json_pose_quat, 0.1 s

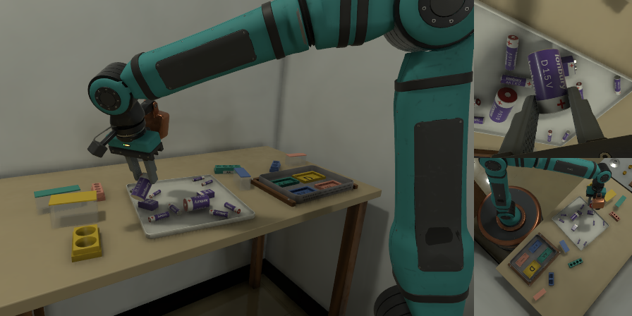R 470 476 99, 27 -24 -93, 67 74 0, 33. Camera -243 541 367, 88 -37 -29, -37 -93 6
{"arm": {"position": [0.470, 0.476, 0.099], "rotation": [0.170, 0.354, 0.917, -0.065], "gripper": 0.033}}

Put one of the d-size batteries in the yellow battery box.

{"arm": {"position": [0.436, 0.508, 0.103], "rotation": [0.266, 0.340, 0.896, -0.103], "gripper": 0.021}}
